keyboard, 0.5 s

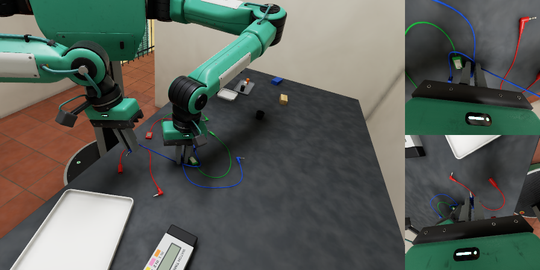R -127 374 391, 32 95 -4, -90 32 31, 8. L -2 452 440, 0 100 -1, -97 0 -22, 10. Camera 468, 8 63 78, 99 -13 0

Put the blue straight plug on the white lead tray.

R> x8 L> a1 r6 z15
